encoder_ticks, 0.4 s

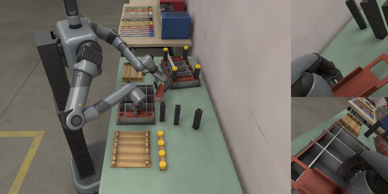R joints -39 38 -6 141 55 -68 -49, 277 -221 92, -1 -1 -100, 40 91 -1, 63, tips 17 6 123, 27 85 125, 6 86 124, -16 85 121. L joints 51 27 -80 96 26 -51 51, 513 -109 103, 0 0 -100, -73 68 -1, 41, tips 16 -18 124, 26 -75 125, 6 -76 124, -15 -76 121. Torso joints 786. Base. Camera -80 -1159 1044, 31 70 -64, 91 -42 -1
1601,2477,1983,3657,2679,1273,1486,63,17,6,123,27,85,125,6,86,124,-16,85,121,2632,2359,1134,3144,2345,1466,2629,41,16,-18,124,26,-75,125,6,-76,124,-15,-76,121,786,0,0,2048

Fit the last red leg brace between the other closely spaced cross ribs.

1703,2448,2110,3676,2770,1121,1545,62,17,7,124,27,86,125,6,86,124,-16,86,121,2675,2488,1090,3249,2500,1586,2419,27,21,-59,109,24,-51,118,6,-62,121,-15,-70,120,785,0,0,2048
